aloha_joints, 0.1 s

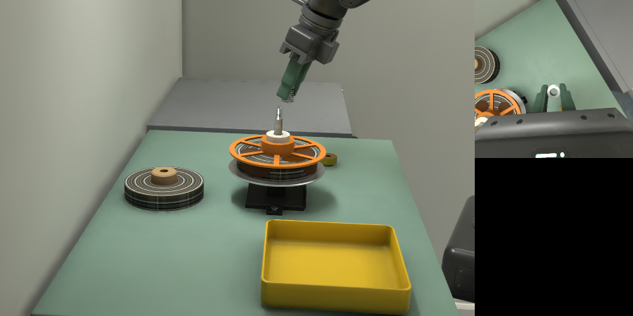R joints -20 11 109 -14 40 -146, 471 43 132, 38 -3 -93, -9 -100 -1, 21. Torso joints 317. Camera 45 1160 441, 40 -85 -34, -90 -43 2
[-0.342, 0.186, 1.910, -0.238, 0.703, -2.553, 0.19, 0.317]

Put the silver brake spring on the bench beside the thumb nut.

[-0.294, 0.276, 1.982, -0.279, 0.536, -2.542, 0.15, 0.317]
